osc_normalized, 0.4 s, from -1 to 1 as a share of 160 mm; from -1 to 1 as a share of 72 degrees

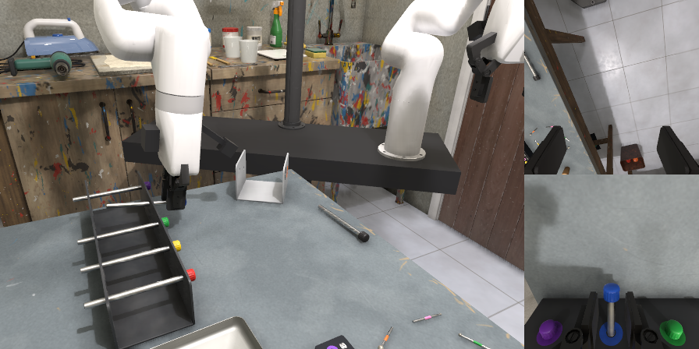R 564 -119 66, 9 -12 -99, 79 62 0, 28. L 449 406 247, 0 0 -100, -40 92 0, 89. Camera 1121 154 389, -88 -18 -43, -21 98 1

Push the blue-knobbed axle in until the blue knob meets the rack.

[-0.080, 0.102, -0.045, -0.067, -0.055, 0.000, 0.37, 0.000, 0.000, 0.000, 0.000, 0.000, 0.000, -1.00]
